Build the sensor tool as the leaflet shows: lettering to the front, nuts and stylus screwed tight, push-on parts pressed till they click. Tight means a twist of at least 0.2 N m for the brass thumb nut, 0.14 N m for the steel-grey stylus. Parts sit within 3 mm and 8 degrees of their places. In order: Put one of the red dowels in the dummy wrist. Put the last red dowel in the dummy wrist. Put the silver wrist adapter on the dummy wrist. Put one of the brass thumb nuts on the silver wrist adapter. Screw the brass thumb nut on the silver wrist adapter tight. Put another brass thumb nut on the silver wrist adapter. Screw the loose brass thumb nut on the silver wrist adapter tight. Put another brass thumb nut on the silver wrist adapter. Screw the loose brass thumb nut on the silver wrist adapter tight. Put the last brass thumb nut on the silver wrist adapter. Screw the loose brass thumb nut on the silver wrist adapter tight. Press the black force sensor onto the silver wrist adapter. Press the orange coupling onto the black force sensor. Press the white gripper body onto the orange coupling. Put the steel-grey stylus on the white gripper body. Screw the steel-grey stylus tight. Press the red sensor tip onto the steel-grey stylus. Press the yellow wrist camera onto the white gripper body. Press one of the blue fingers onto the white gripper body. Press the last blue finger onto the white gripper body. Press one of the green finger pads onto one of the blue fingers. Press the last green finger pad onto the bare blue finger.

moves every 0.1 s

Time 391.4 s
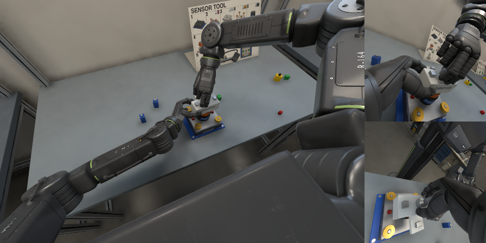C558 R521606340498600500478499402032t513517605i520562606m505561605r491534555l482533550e579535322 L513615337586534537539500408040t513488605i520435605m505435605r492464547l482465543e421603258 E477557

Re474477506
hold
hold
R500499499
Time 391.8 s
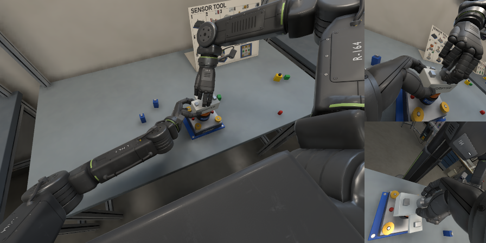C558 R522606340500600500487500401032t513517605i520562606m505561605r491534555l482533550e573529323 L512615337586534537539500408040t513487605i520435605m505435605r492464547l482465543e421603258 E477557

hold
Rt500503500i500496500m500498501
R500498499500500500500t500505500i500494500m500496501
Rt500505500i500494500m500496500
R500498499500501500500t500505500i500494500m500494500
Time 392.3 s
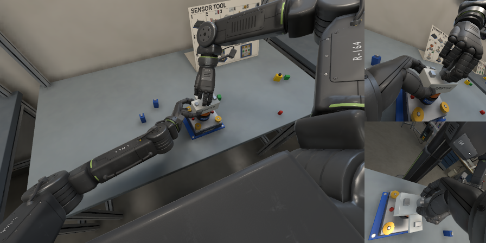C558 R522605340500600500487500401024t513521605i520557606m505558606r491534555l482533550e573529323 L512615337586534537539500408040t513487605i520435605m505435605r492464547l482465543e421603258 E477557

Rt500504500i500494500m500494500
R500499499500502500500t500499500i500494500m500495500
R500499499500505500500t500504499i499497499m500498499
R499500499500519500500t501511497i499495498m500496497r500500499l500500499e516511496
